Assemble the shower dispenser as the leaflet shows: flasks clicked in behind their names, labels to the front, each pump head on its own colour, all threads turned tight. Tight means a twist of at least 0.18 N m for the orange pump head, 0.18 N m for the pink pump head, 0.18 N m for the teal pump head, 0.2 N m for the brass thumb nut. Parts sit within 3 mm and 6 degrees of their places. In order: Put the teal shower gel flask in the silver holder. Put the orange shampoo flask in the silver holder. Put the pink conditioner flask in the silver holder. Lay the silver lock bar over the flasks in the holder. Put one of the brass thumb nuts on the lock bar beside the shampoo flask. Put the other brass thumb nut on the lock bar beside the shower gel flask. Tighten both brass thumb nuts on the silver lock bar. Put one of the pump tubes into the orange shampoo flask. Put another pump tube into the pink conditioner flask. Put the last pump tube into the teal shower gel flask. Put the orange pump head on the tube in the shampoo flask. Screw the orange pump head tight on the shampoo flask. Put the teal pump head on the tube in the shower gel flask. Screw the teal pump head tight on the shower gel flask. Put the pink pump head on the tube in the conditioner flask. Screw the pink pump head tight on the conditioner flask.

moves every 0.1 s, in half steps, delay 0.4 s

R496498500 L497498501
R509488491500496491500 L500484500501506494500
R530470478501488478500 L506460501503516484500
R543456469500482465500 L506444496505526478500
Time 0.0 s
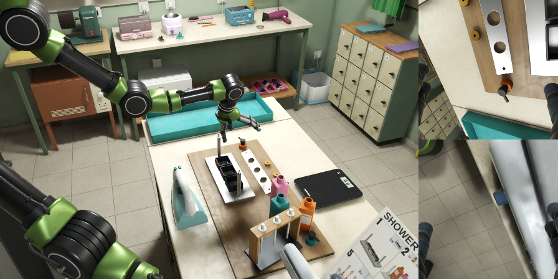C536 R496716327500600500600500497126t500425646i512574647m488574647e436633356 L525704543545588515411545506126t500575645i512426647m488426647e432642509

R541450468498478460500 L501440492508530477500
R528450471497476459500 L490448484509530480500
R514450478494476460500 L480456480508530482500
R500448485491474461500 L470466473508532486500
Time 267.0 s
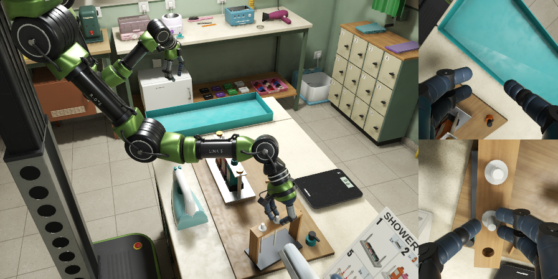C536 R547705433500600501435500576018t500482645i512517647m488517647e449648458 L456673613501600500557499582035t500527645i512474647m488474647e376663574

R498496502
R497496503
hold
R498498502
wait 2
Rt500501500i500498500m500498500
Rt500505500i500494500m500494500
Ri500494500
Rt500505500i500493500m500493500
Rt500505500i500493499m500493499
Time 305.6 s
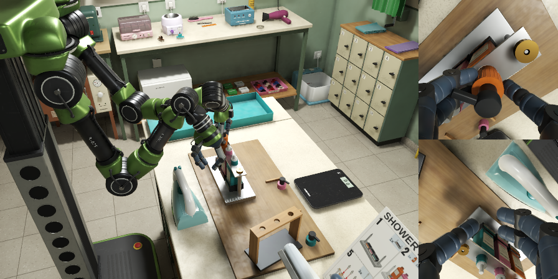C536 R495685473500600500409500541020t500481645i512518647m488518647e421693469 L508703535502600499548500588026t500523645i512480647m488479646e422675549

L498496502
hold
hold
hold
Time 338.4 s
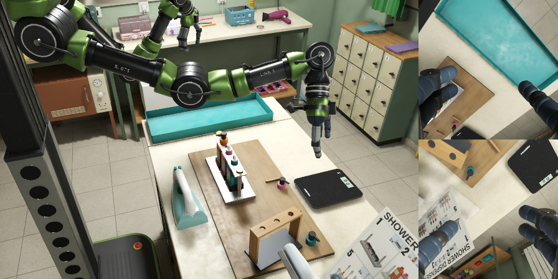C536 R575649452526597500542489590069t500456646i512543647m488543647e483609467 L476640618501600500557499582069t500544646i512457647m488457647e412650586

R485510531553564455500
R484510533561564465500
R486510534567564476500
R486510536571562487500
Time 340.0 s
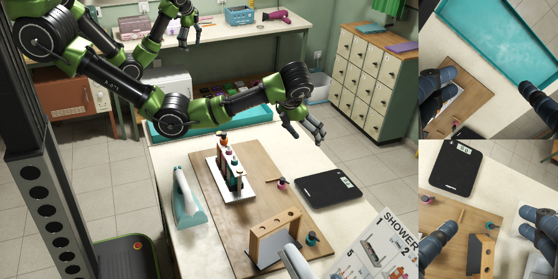C536 R570657469545589501559471424069t500456646i512543647m488543647e470629460 L476640618501600500557499582069t500544646i512457647m488457647e412650586

R498510502506584534500
R496510501504588519500
R496510501503586507500
R496508501502576500500
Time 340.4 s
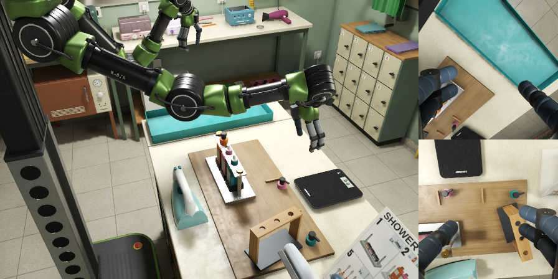C536 R570659469512599500526496404069t500456646i512543647m488543647e481613459 L476640618501600500557499582069t500544646i512457647m488457647e412650586

R496506501500556498500
R496502501500532498500
hold
hold
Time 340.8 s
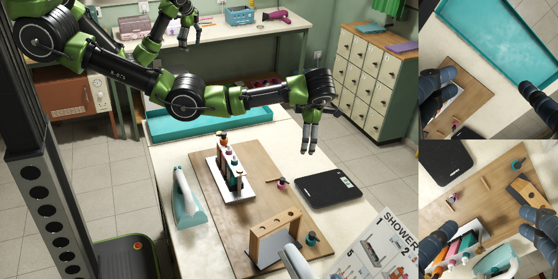C536 R570661469500600500477499403069t500456646i512543647m488543647e481613459 L476640618501600500558499582069t500544646i512457647m488457647e412650586

hold
hold
B500499500
B500492500
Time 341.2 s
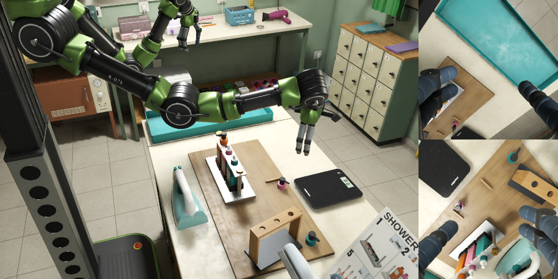C536 R570662469500600500459500409069t500456646i512543647m488543647e477620459 L476640618501600500557499582069t500544646i512457647m488457647e412650586

B500479500
B500465500
B500456500
B500452500
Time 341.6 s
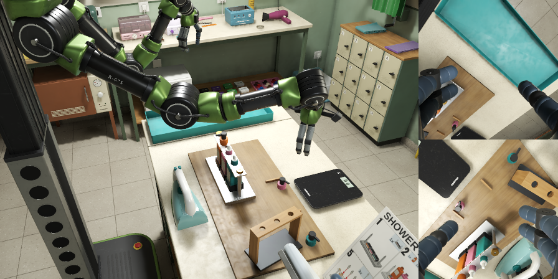C536 R570662469500600500459500409069t500456646i512543647m488543647e477620459 L476640618501600500558499582069t500544646i512457647m488457647e412650586

B500454500
B500462500
B500475500
hold
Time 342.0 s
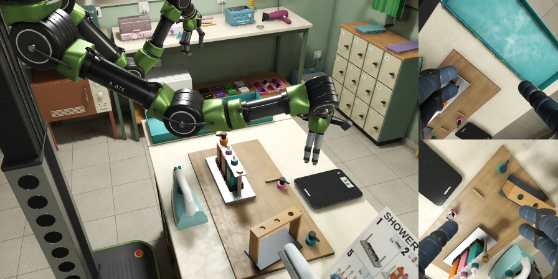C536 R574661455501600500459500409069t500456646i512543647m488543647e481620446 L480640603501600500557500582069t500544646i512457647m488457647e416650573

hold
hold
hold
L501496486500500500500
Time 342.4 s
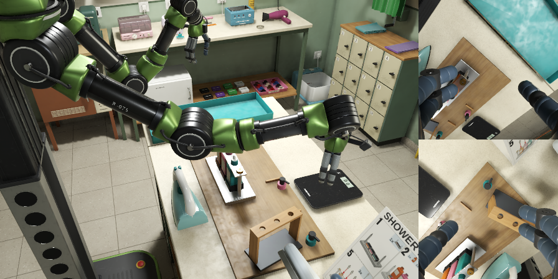C536 R579662438500600501459501409069t500456646i512543647m488543647e485620430 L485639587500600501558499582069t500544646i512457647m488457647e421650557

hold
L500496490
hold
hold
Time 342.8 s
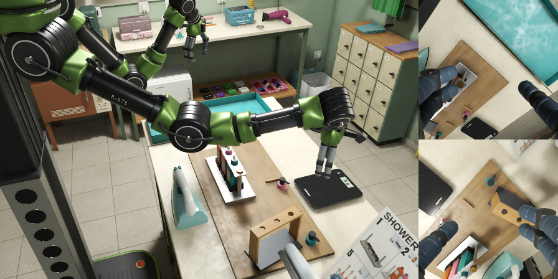C536 R578661443501600499459500409069t500456646i512543647m488543647e485620431 L484640591501600500557500582069t500544646i512457647m488457647e421650558

hold
hold
hold
hold
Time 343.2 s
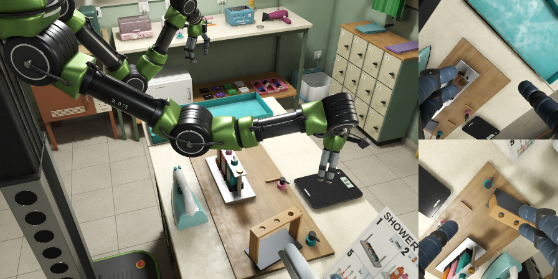C536 R579662439500600500459500409069t500456646i512543647m488543647e485620430 L485639588500600500557500582069t500544646i512457647m488457647e421650557

hold
R496504499 L498504500
R496510501e504508501 L496512501e502512500
R495522503e504520501 L495524503e504524501
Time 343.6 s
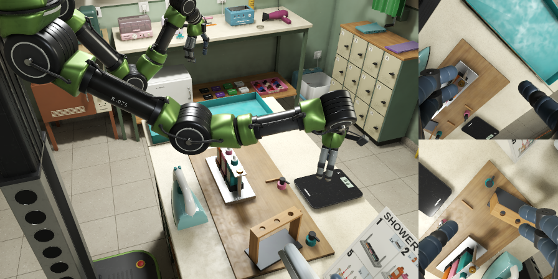C536 R579662441500600500459500409069t500456646i512543647m488543647e485620430 L484640590501600500557500582069t500544646i512457647m488457647e421650557

R495532503e504532501 L495534503e504536501
R498542502e504538501 L498544502e504544501
R498554502e504544501 L498554500e500550500
R498562500e504548501 L498562500e496556499
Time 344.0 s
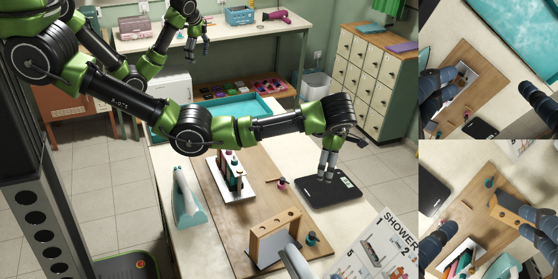C536 R579663440500600500459500409069t500456646i512543647m488543647e485621430 L484641589500600500557500582069t500544646i512457647m488457647e421650557

R496560499e502550500 L498562500e496556499
R496554501e504548501 L498556502e500554500
R496550501e504548501 L498552502e502552500
R496550501e504548501 L496552501e502552500
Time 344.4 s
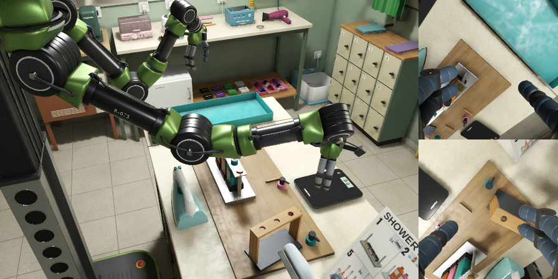C536 R579671441500600500459500409069t500456646i512543647m488543647e485628430 L484649589500600500557500582069t500544646i512457647m488457647e420658557

R496552501e504548501 L498552502e502552500
R498550502e504546501 L498550500e502552500
R498550500e504546501 L498552500e502552500
R498548500e504546501 L496550499e504552501
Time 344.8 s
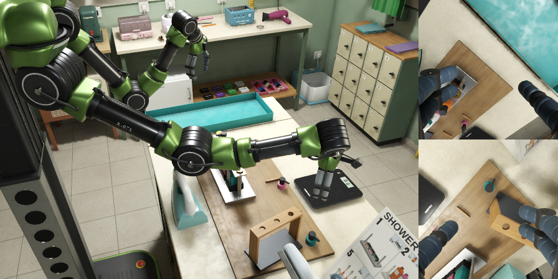C536 R579681441500600500459500409069t500456646i512543647m488543647e485637430 L484659589500600500557500582069t500544646i512457647m488457647e420667557

R496552499e504548501 L496554501e502552500
R496550501e504548501 L498550502e502552500
R496552501e504548501 L498552502e502552500
R496550501e504548501 L498550502e504552501
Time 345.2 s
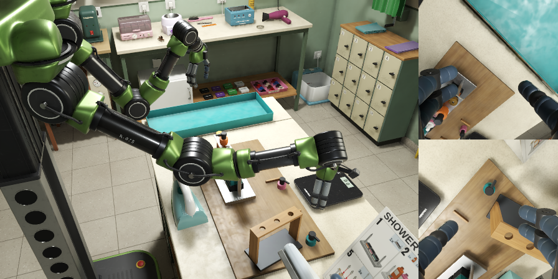C536 R579690441500600500459500409069t500456646i512543647m488543647e485646430 L484668589501600500557500582069t500544646i512457647m488457647e420676557

R498550502e504548501 L498552500e502552500
R498550502e504548501 L498552500e502552500
R498550502e504548501 L498554500e502552500
R496550501e504548501 L496552501e502552500
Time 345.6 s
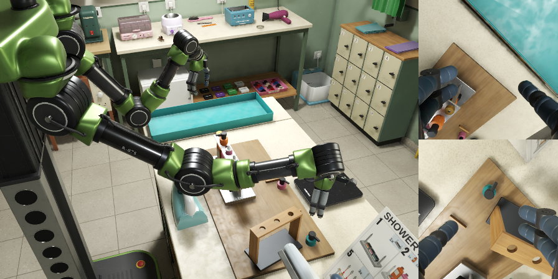C536 R579699441500600500459500409069t500456646i512543647m488543647e485655430 L484677589501600500557500582069t500544646i512457647m488457647e420685557

R496550499e504548501 L496550501e502552500
R496550499e504548501 L496550501e504550501
R498550500e504548501 L498552502e502552500
R498552502e504548501 L498554500e502552500
